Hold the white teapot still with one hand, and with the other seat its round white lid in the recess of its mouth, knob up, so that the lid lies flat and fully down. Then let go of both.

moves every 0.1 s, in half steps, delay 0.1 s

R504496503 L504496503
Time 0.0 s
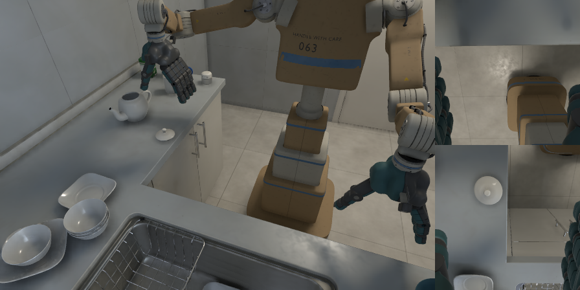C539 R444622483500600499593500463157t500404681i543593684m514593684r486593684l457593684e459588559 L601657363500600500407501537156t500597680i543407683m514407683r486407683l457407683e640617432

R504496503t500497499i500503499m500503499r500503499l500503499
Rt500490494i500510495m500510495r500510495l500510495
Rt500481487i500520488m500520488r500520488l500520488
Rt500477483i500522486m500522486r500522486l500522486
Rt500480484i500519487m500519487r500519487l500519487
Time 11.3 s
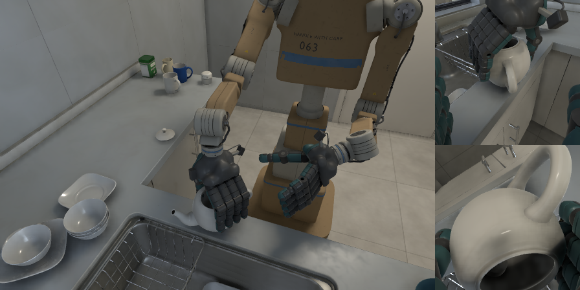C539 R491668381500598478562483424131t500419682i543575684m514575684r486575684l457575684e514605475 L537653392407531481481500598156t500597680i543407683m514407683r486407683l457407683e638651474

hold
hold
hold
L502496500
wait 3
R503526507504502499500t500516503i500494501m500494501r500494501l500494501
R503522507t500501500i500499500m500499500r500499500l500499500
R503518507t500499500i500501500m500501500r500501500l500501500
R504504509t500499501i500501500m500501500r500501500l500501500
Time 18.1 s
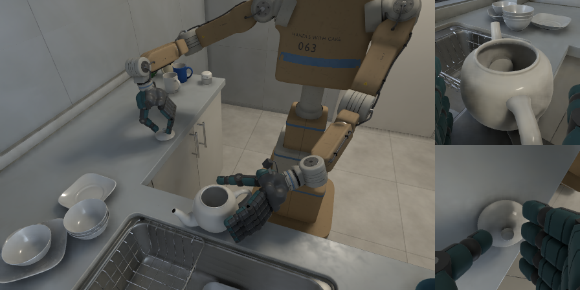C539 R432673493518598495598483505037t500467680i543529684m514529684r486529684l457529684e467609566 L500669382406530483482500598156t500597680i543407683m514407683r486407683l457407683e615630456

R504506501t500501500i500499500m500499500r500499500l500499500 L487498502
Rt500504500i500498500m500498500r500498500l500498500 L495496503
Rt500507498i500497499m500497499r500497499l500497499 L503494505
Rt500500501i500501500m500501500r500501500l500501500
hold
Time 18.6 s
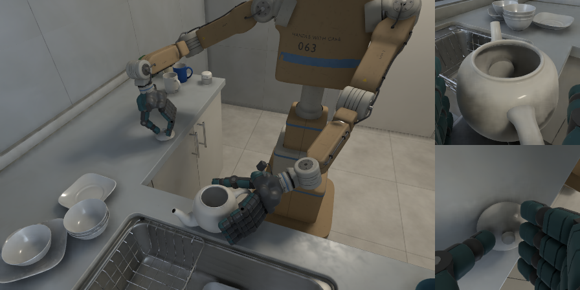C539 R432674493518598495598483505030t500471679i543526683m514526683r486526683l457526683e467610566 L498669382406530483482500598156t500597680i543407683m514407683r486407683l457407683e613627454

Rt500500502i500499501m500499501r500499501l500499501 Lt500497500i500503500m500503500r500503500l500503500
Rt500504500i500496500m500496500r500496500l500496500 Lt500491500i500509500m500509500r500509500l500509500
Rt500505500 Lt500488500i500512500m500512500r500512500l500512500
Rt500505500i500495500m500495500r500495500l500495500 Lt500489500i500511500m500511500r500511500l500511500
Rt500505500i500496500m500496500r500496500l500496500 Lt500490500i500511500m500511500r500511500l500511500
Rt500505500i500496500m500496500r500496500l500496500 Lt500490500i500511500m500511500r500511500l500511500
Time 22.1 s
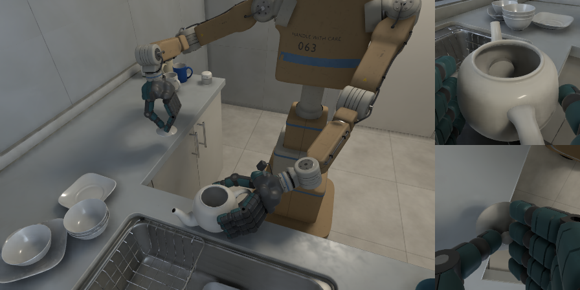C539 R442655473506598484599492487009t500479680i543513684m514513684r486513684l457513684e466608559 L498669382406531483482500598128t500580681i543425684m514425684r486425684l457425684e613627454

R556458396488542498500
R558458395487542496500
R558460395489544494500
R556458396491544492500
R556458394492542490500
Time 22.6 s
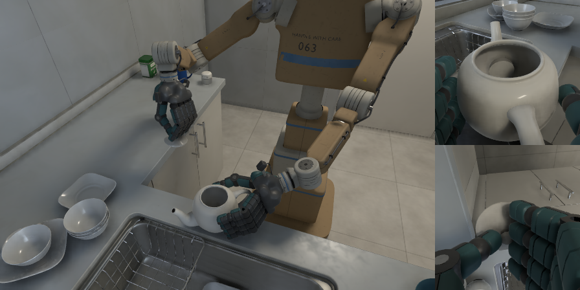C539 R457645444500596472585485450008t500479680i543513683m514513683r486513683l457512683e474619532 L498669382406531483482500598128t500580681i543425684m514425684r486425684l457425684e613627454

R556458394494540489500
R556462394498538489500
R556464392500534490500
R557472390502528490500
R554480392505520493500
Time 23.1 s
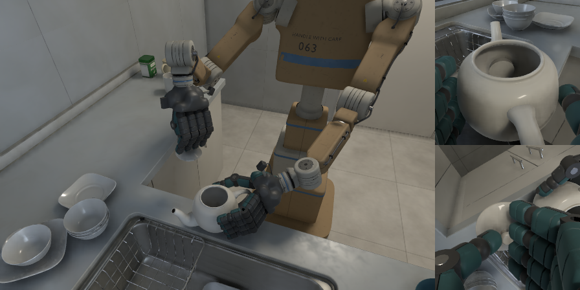C539 R473636414500596471560476424008t500479680i543513683m514513683r486513683l457512683e491616498 L498669382406530483482500598128t500580681i543425684m514425684r486425684l457425684e613627455

R551488400507512495500
R545494409507504495500
R538498424507500495500
R532498437507500497500
R525498452504500499500
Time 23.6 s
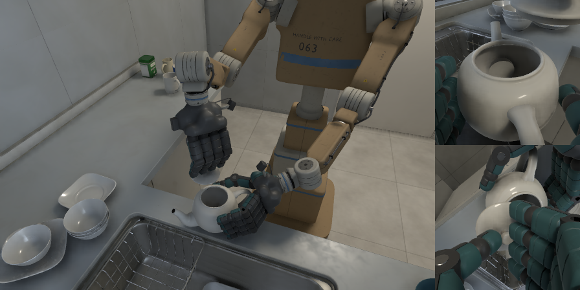C539 R486634388504598480553481417008t500479680i543513683m514513683r486512683l457512683e506597476 L498669381406530483482500598128t500580681i543425684m514425684r486425684l457425684e613627455

R518498467502500498500
R509498485
R502498500
hold
L507492507
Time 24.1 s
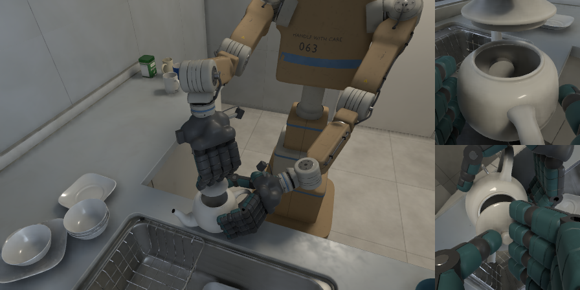C539 R489635381505598482553483417008t500479680i543513683m514513683r486512683l457512683e509589472 L498669381406530483482500598128t500580681i543425684m514425684r486425684l457425684e613627455

hold
hold
hold
R505500505
R505504505
R505506507
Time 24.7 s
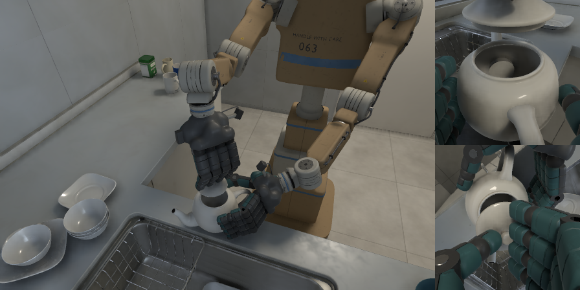C539 R489635381505598482553482417008t500479680i543513683m514513683r486512683l457512683e509590472 L498669382406531483482500598128t500580681i543425684m514425684r486425684l457425684e613628455

R505506507
R505506505
R507506505
R507506507
R505506507
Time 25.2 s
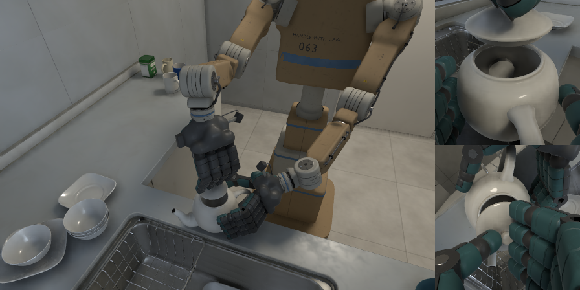C539 R489638381505598482553482417008t500479680i543513683m514513683r486512683l457512683e509592472 L498669382406531483482500598128t500580681i543425684m514425684r486425684l457425684e613628455

R505506505
R507506505
R507506505
R505506505
R505504507
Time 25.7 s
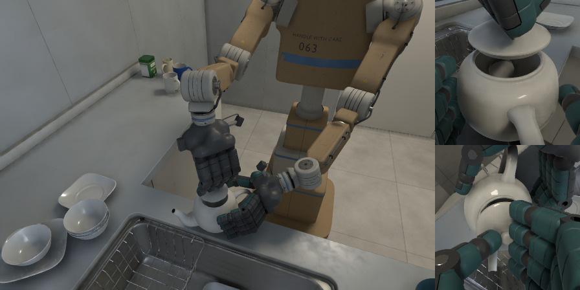C539 R489641381505598482553482417008t500479680i543513683m514513683r486512683l457512683e509593472 L498669382406531483482500598128t500580681i543425684m514425684r486425684l457425684e613628455

R505506507
R505506505
R505506505 L507492507
R505506505
R505506507
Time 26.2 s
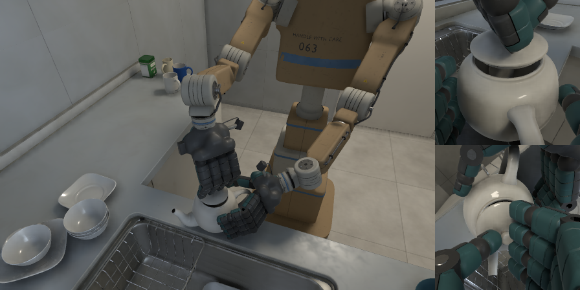C539 R489644381505598482553482417008t500479680i543513683m514513683r486512683l457512683e510594473 L498669382406531483482500598128t500580681i543425684m514425684r486425684l457425684e613628455

R505506507
R505504507
R505504505
R505506505
R505506505
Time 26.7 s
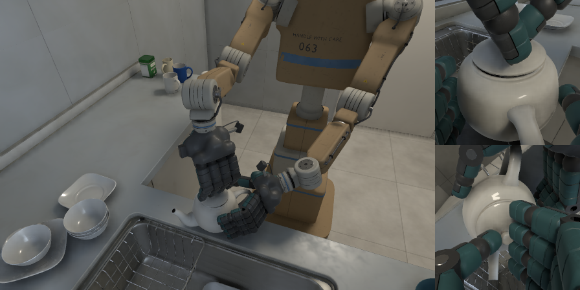C539 R489647381505598482553482417008t500479680i543512683m514513683r486512683l457512683e510595473 L498669382406531483482500598128t500580681i543425684m514425684r486425684l457425684e613628455

R505506507
R505508507
hold
R503496507
hold
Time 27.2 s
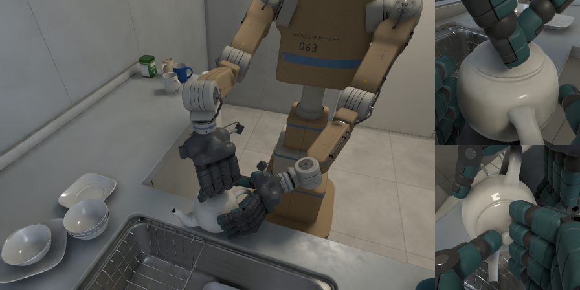C539 R489647381505598482553482417008t500479680i543513683m514513683r486513683l457513683e510595473 L498669382406531483482500598128t500579681i543425684m514425684r486425684l457425684e613628455

hold
R505496507
hold
hold
Rt500505499i500498499m500497499r500498499l500498499 Lt500494501i500502500m500502500r500502500l500502500
R505494505t500501500i500501500m500501500r500501500l500501500 L511492508t500499500i500499500m500499500r500499500l500499500
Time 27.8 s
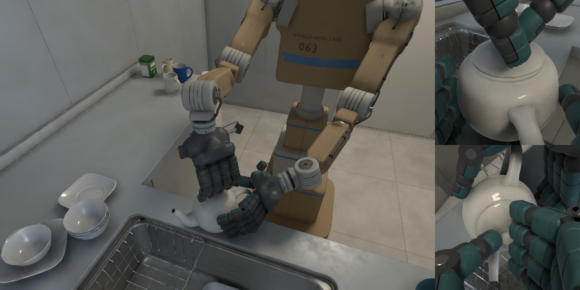C539 R489647381505598482553482417008t500479680i543513683m514513683r486513683l457513683e510596473 L498669382406531483482500598128t500579681i543425684m514425684r486425684l457425684e613628455

R505488505t500499500 L521488510t500501500
R505484505t500498500i500501500m500501500r500501500l500501500 L535482510t500502500i500498500m500498500r500498500l500498500
R507478507500498502500t500498500i500502500m500502500r500502500l500502500 L553478512t500503500i500498500m500498500r500498500l500498500
R506476511500494502500t500497500i500503500m500503500r500503500l500503500 L566474516t500508500i500492500m500492500r500492500l500492500
R506480513499492504500t500491500i500511500m500512500r500512500l500511500 L580470519t500513500i500490501m500490501r500490501l500490501
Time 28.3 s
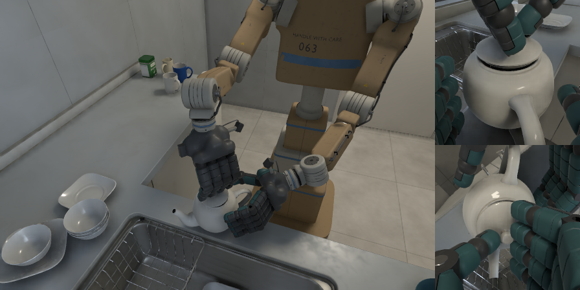C539 R489644382504598482554483418013t500476680i543515684m514515684r486515684l457515684e509595473 L506667383407531483482500598134t500582681i543423684m514423684r486423684l457423684e620638462

R503486515497490506500t500486500i500516500m500516500r500516500l500516500 L586468518t500510501i500487500m500487500r500487500l500487500
R505490515497488506500t500482500i500519500m500519500r500519500l500519500 L582470517t500508500i500490499m500490499r500490499l500490499
R503494515499488506500t500481500i500518500m500518500r500518500l500518500 L572472515t500505499i500494499m500494499r500494499l500494499
R504496513499490506500t500480500i500518500m500518500r500518500l500518500 L563476512
R506498513499492506500t500479500i500518500m500518500r500518500l500518500 L553480510
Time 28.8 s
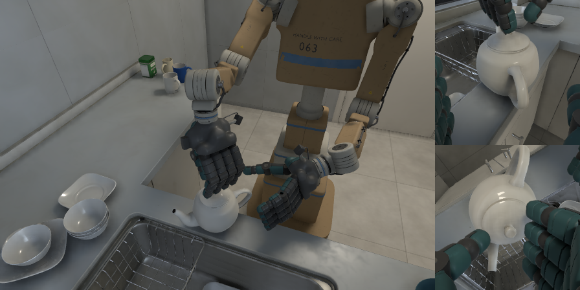C539 R489642384502598481563484424055t500458681i543539684m514539684r486539684l457539684e509601476 L527660387407531482481500598156t500595681i543407683m514407683r486407683l457407683e633649471

R505498515499494504500t500479500i500518500m500518500r500518500l500518500 L543484510t500501500
R504496513498494502500t500479499i500518499m500518499r500518499l500518499 L531486508
Rt500479499i500518499m500518499r500518499l500518499 L517490505
R501496504t500479500i500519500m500519500r500519500l500519500
Rt500479500i500517500m500517500r500517500l500517500
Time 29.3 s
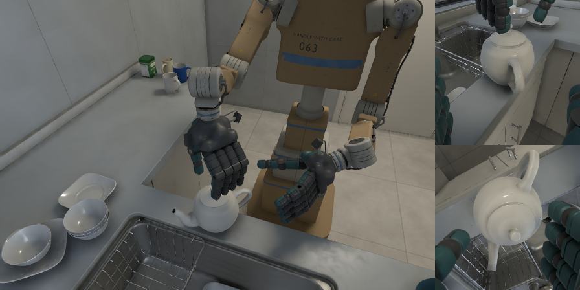C539 R489642387500598479567484427111t500430681i543566684m514566684r486566684l457566684e508604477 L535657389406531483482500598156t500597680i543407683m514407683r486407683l457407683e638651472

R503496505t500480500i500513501m500513501r500513501l500513501
Rt500479497i500516500m500516500r500516500l500516500 L504496503
Rt500480495i500515498m500515498r500515498l500515498
Rt500484494i500518495m500518495r500518495l500518495
Rt500492496i500512495m500512495r500512495l500512495
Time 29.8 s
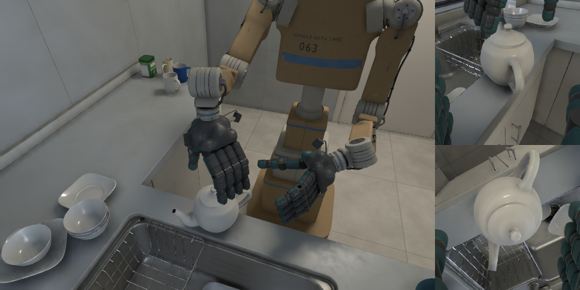C539 R489642387500598479567484427157t500400678i543591683m514591683r486591683l457591683e508604478 L536657389406531483482500598156t500597680i543407683m514407683r486407683l457407683e638651472

hold
R504496503500500502500t500500499
R504500503
R504516501
R502536498
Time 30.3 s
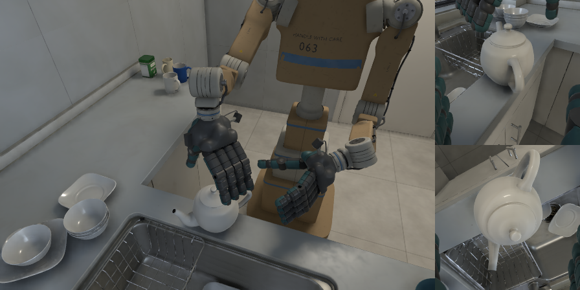C539 R489643387500598479567485427157t500396676i543601679m514601679r486601679l457601679e509605478 L536657389406531483482500598156t500597680i543407683m514407683r486407683l457407683e638651472

R503554494
R501562494500498500500
R503564494
R503562492
R503556492
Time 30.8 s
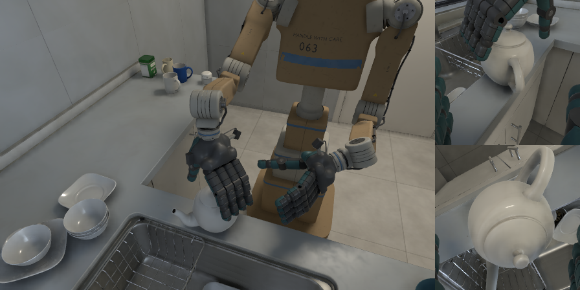C539 R489659384500598480567485428157t500396675i543601679m514601679r486601679l457601679e511608477 L535657389406531483482500598156t500597680i543407683m514407683r486407683l457407683e638651472

R503546494
R503538496
R505530497
R504522501
R504512503
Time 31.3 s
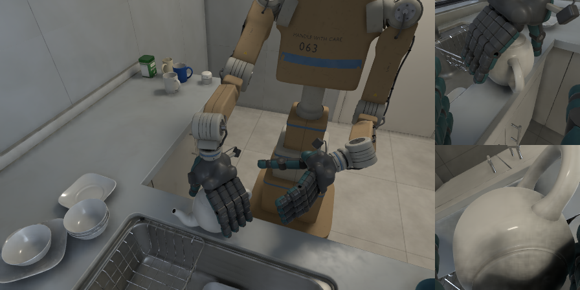C539 R489672382500598480568485428157t500396675i543601679m514601679r486601679l457601679e514606476 L535657389406531483482500598156t500597680i543407683m514407683r486407683l457407683e638651472

R503502505
hold
R505496507500502500500
hold
hold
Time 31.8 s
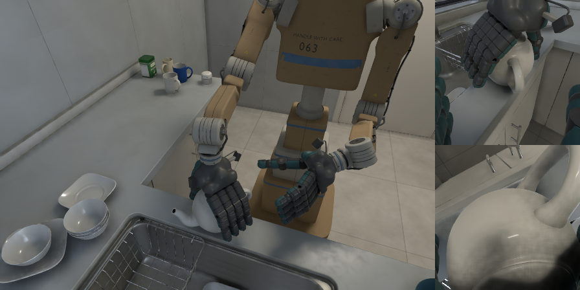C539 R489674381500598480567485427157t500396675i543601679m514601679r486601679l457601679e514604475 L536657389406531483482500598156t500597680i543407683m514407683r486407683l457407683e638651472

hold
hold
R504494511
hold
hold
hold
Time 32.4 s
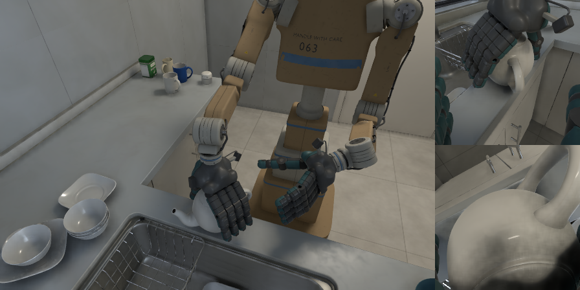C539 R489674381500598480567485427157t500396675i543601679m514601679r486601679l457601679e514606475 L536657389406531483482500598156t500597680i543407683m514407683r486407683l457407683e638651472

R507494505t500498500i500497502m500497502r500497502l500497502
R508494503t500504503i500491505m500491505r500491505l500491505
R508494503t500510505i500488504m500488504r500488504l500488504
Rt500515505i500488503m500488503r500488503l500488503
Rt500506502i500490501m500490501r500490501l500490501 L502496502
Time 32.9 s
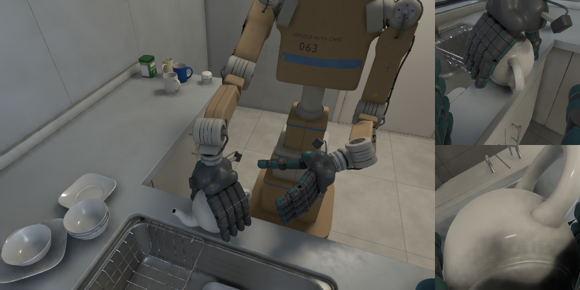C539 R490674381500598480567485427157t500402679i543590683m514590683r486590683l457590683e514604475 L536657389406531483482500598156t500597680i543407683m514407683r486407683l457407683e638651472

Rt500495498i500488500m500488500r500488500l500488500
Ri500489500m500489500r500489500l500489500
Ri500489500m500502500r500501500l500489500
Rt500506503i500499500m500501500r500501500l500499500
Rt500521509i500496501m500498501r500498501l500496501
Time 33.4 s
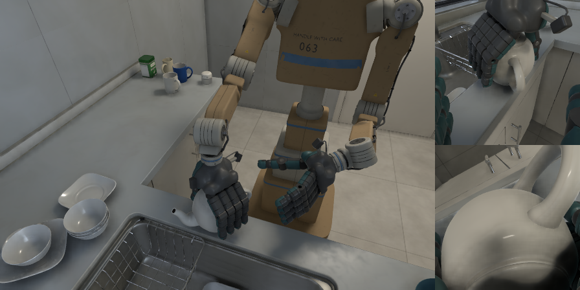C539 R490674381500598480567485427157t500398677i543580683m514580683r486580683l457580683e514604475 L536657389406531483482500598156t500597680i543407683m514407683r486407683l457407683e638651472

Rt500534511i500490502m500491502r500491502l500490502
Rt500540511i500485503m500484503r500484503l500485503
R507486507t500533508m500482503r500482503
R507478505t500529507m500481503r500481503
R505468505
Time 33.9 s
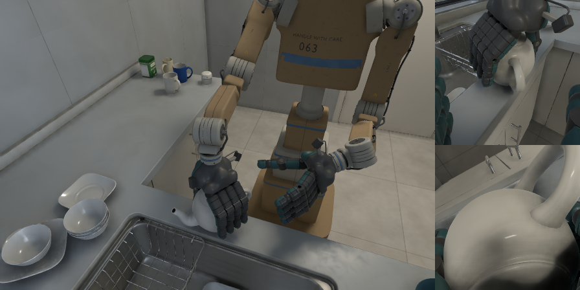C539 R490673381501598480567485427141t500413683i543579684m514580684r486579684l457579684e514605475 L535657389406531483482500598156t500597680i543407683m514407683r486407683l457407683e638651472

R505460505
R504456509
R505462507
R505476505
R505488505t500527506
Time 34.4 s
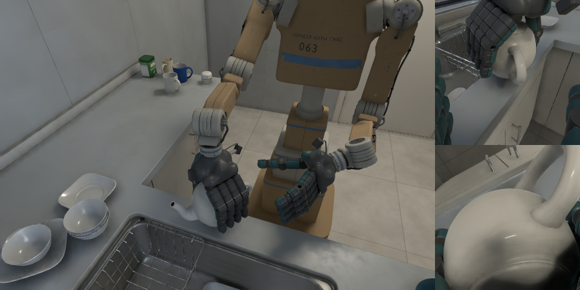C539 R490666381500598480567485427141t500413683i543579684m514580684r486579684l457579684e513605475 L535657389406531483482500598156t500597680i543407683m514407683r486407683l457407683e638651472

hold
hold
hold
hold
R487490516500498502500t500525507m500481503r500481503
R465488526
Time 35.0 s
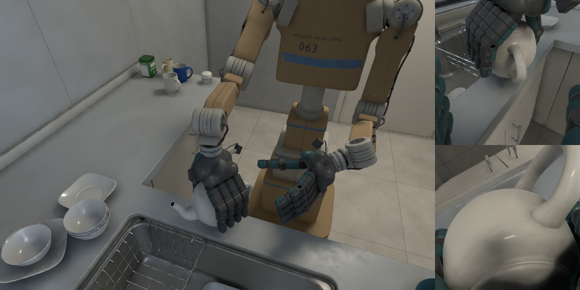C539 R489666381500598480567485428140t500413683i543579684m514579684r486579684l457579684e512605476 L535657389406531483482500598156t500597680i543407683m514407683r486407683l457407683e638651472

R441484536498496500500
R425482545498494500500
R411484555500492500500
R404484560500492500500
R403484565500492502500
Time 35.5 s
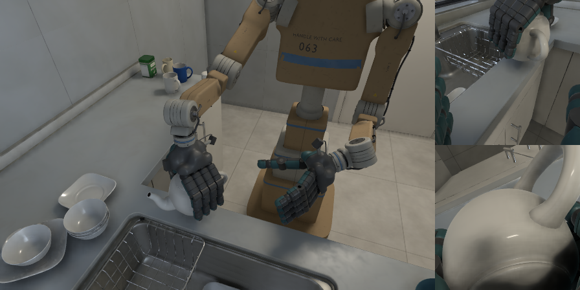C539 R466664393502598480572484432141t500412682i543578684m514578684r486578684l457578684e499605483 L535657389406531483482500598156t500597680i543407683m514407683r486407683l457407683e638651472

R405484572500492502500t500526507
R409484575500490502500
R411486577500490502500
R416488580500490500500
R419488585502488502500
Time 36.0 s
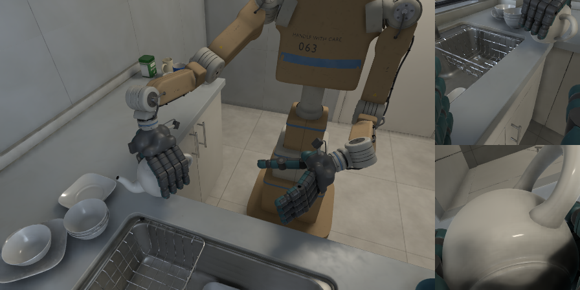C539 R440663412504598480578484440141t500412682i543578684m514578684r486578684l457578684e485603495 L535657389406531483482500598156t500597680i543407683m514407683r486407683l457407683e638651472

R423488589502488502500t500525507m500481503r500481503
R426488592500488502500
R430488595500488502500
R433488598500488502500
R439488601500488502500
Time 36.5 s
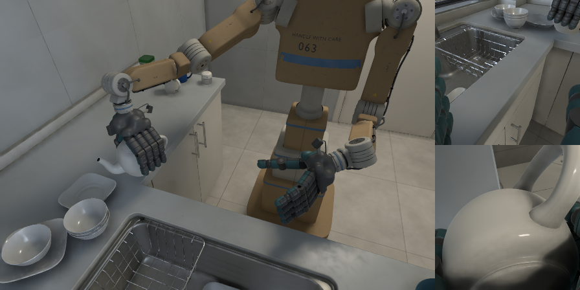C539 R418662436506598480585484450141t500411682i543578684m514578684r486578684l457578684e473599509 L535657389406531483482500598156t500597680i543407683m514407683r486407683l457407683e638651472

R444490606502488502500
R448490608502488502500
R453490609500488502500t500524507
R459490612500488502500
R463490613500488502500
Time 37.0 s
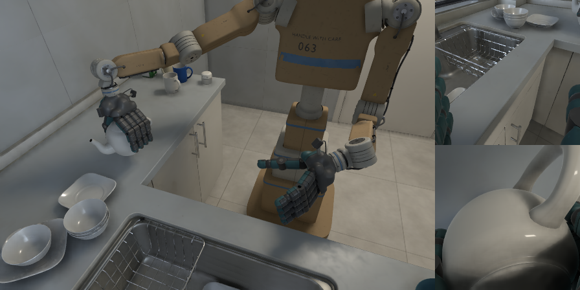C539 R401662465509598481591485462141t500411682i543578684m514578684r486578684l457578684e465597526 L535657389406531483482500598156t500597680i543407683m514407683r486407683l457407683e638651472

R468490616500490500500
R474492617502490500500
R480492618502490502500
R486492619500490502500t500523507m500481503r500481503
R490494622500490502500
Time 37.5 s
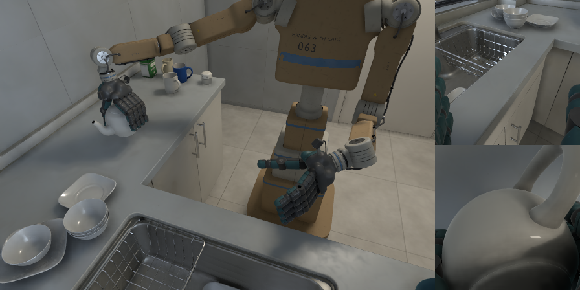C539 R392663496511598483595485472142t500411682i543578684m514578684r486578684l457578684e461595546 L535657389406531483482500598156t500597680i543407683m514407683r486407683l457407683e639651472

R492494621500490500500
R499496616500492500500
R505496607502494502500
R509500597502496502500
R511502583500496500500
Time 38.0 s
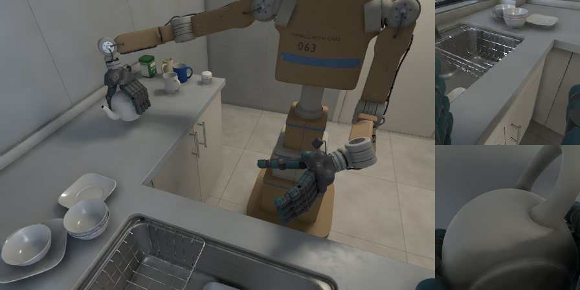C539 R390664526512598484597485479142t500410682i543578684m514578684r486578684l457577684e461592567 L535657389406531483482500598156t500597680i543407683m514407683r486407683l457407683e639651471

R511510563
R508520544
R506520523
R506516509t500523507m500481503
R508510503
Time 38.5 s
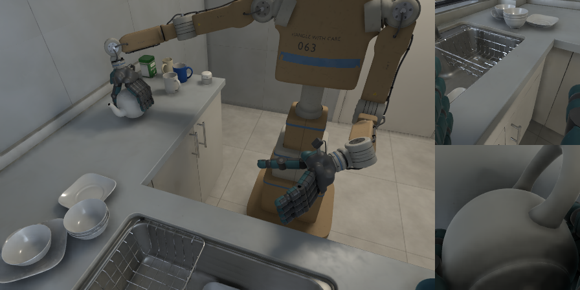C539 R390671536513598484597484481142t500410682i543578684m514578684r486578684l457577684e462593570 L535657389406531483482500598156t500597680i543407683m514407683r486407683l457407683e639650471

R508504501
R508500501
R508500503
Rt500522506r500481503
hold
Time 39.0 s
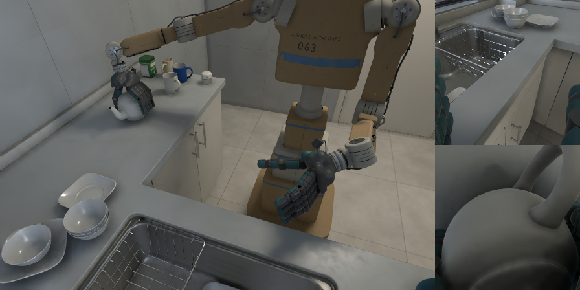C539 R391674537513598484597484480142t500410682i543577684m514577684r486577684l457577684e462595569 L535657389406531483482500598156t500597680i543407683m514407683r486407683l457407683e639651471

hold
R508490501
R508494501
R506496501
R510490500
R510490502
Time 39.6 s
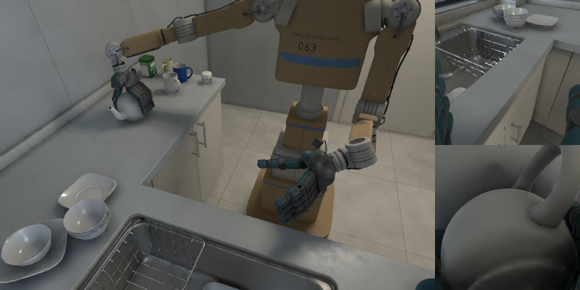C539 R391674536513598484597484480141t500410681i543576685m514576685r486576685l457576685e462595569 L535657389406531483482500598156t500597680i543407683m514407683r486407683l457407683e639650471

hold
hold
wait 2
R506494501t500520506i500489501m500484502r500484502l500489501
R506494503t500509503i500495501m500493501r500493501l500495501
Rt500499500i500501500m500501500r500501500l500501500
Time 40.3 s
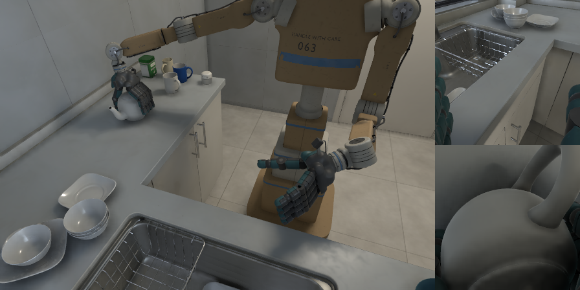C539 R391674536513598484597484480141t500409681i543576685m514576685r486576685l457576685e462595569 L535657389406531483482500598156t500597680i543407683m514407683r486407683l457407683e639650471

hold
Rt500500501i500502500m500502500r500502500l500502500
Rt500500501i500502500m500502500r500502500l500502500
Rt500498501i500503501m500503501r500503501l500503501
Rt500492497i500510500m500511500r500511500l500510500
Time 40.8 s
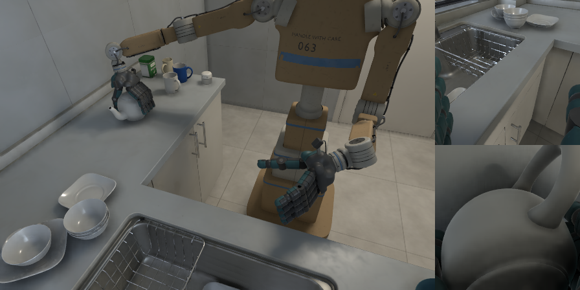C539 R391674536513598484597484480150t500405680i543580684m514580684r486580684l457580684e462595569 L535657389406531483482500598156t500597680i543407683m514407683r486407683l457407683e639650471

R508496501t500487493i500515497m500516497r500516497l500515497
Rt500488493i500513496m500519494r500519494l500513496
Rt500490493i500508497m500511496r500513495l500508497
Rt500493495i500504498m500504498r500505498l500504498
Rt500498499r500501500
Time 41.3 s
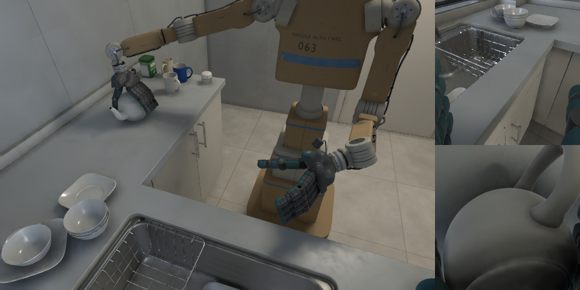C539 R391674536513598484597484481157t500391673i543599681m514599681r486599681l457599681e462595569 L535657389406531483482500598156t500597680i543407683m514407683r486407683l457407683e638650471

Rt500504502
Rt500507504
R506484501t500508505
R504470501
R500452502
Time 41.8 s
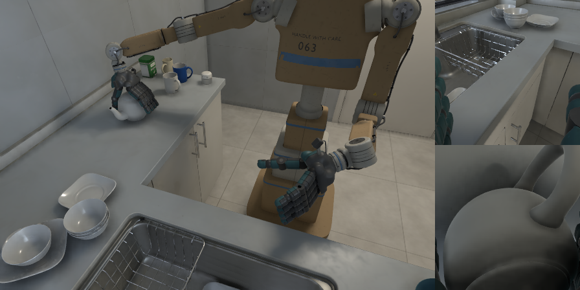C539 R390673536512598484597485481157t500395675i543599680m514599680r486599680l457599680e462594569 L535657389406531483482500598156t500597680i543407683m514407683r486407683l457407683e638650471

R500440502
R498424500
R494412497
R498402491t500501500
R503404486
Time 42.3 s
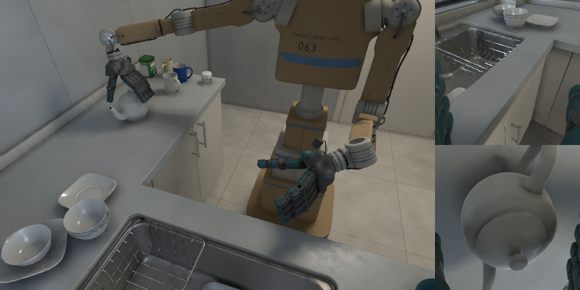C539 R387654535512598484597485480157t500397677i543599680m514599680r486599680l457599680e460584569 L535657389406531483482500598156t500597680i543407683m514407683r486407683l457407683e638650471

R514410478500498500500
R527420473
R536430472
R537442474
R533452478
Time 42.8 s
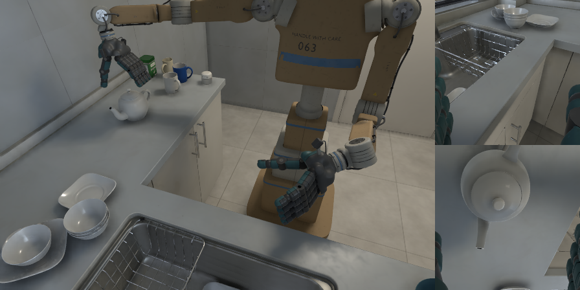C539 R391633528512598484597485481157t500398677i543599680m514599680r486599680l457599680e460574573 L535657389406531483482500598156t500597680i543407683m514407683r486407683l457407683e638650471

R528460481
R522474490
hold
R508496503
hold
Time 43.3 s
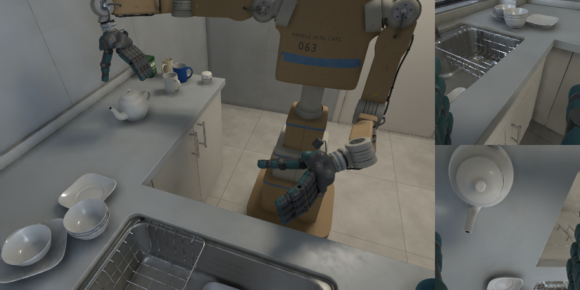C539 R395627524512598484597485481157t500398677i543599680m514599680r486599680l457599680e461570575 L535657389406531483482500598156t500597680i543407683m514407683r486407683l457407683e638650471

R508496503
hold
hold
hold
hold
